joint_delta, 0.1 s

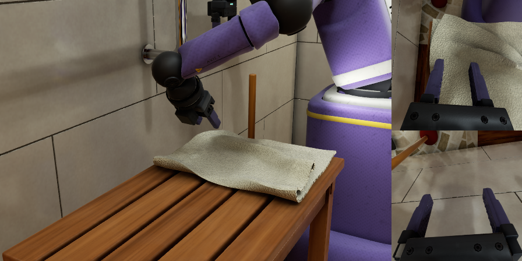R joints 109 3 -80 96 -92 100 -87, 371 72 644, 0 0 -100, 0 100 0, 68. L joints -37 73 35 81 126 -84 55, 253 368 517, 0 -70 -72, -100 3 -3, 34. Torso joints 18. Camera -207 1156 808, 50 -80 -32, -85 -52 -2

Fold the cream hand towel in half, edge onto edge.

R502500501500501501501500 L426402659613364476584500 T499
